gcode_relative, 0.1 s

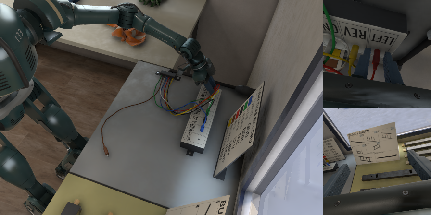R 370 -453 433, 89 30 -34, 28 -96 -9, 110. L 625 476 60, 56 9 -82, -16 99 0, 25. Base. Camera 806 -364 919, -28 58 -77, 87 48 4

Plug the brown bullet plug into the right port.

T2 G91 G1 X-3.0 Y-0.7 Z5.2
